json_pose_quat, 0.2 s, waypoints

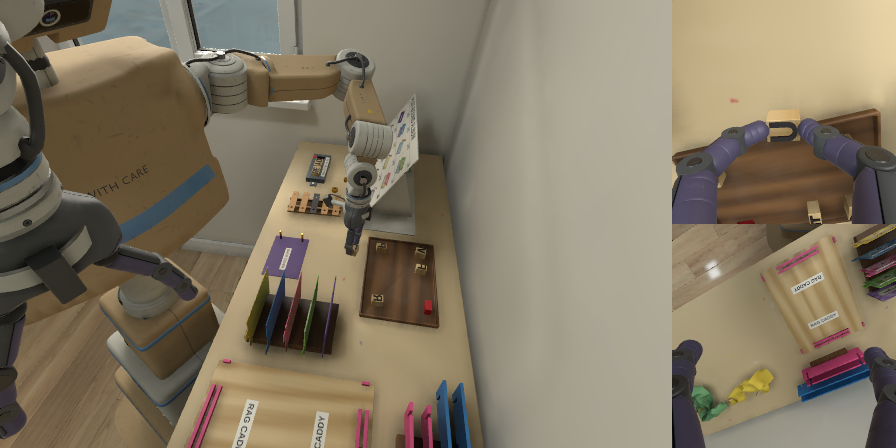R 388 -130 457, 0 0 -100, 0 100 0, 126, tips 0 -74 146, 0 74 147. L 287 408 75, 1 0 -100, -29 96 0, 22, tips 0 19 146, 0 -20 146. Base. Camera 620 -137 737, -43 59 -68, 79 61 4
{"right": {"position": [0.388, -0.130, 0.457], "rotation": [0.002, 0.000, -1.000, 0.001], "gripper": 0.126, "thumb": [0.000, -0.074, 0.146], "index": [0.000, 0.074, 0.147]}, "left": {"position": [0.287, 0.408, 0.075], "rotation": [0.007, -0.147, 0.989, -0.001], "gripper": 0.022, "thumb": [0.000, 0.019, 0.146], "index": [0.000, -0.020, 0.146]}, "base": [0.000, 0.000, 0.000]}

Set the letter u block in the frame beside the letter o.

{"right": {"rotation": [0.001, 0.000, -1.000, 0.001]}, "left": {"position": [0.231, 0.447, 0.074], "rotation": [0.001, -0.273, 0.962, 0.000], "gripper": 0.008, "thumb": [0.000, 0.007, 0.141], "index": [0.000, -0.001, 0.139]}}
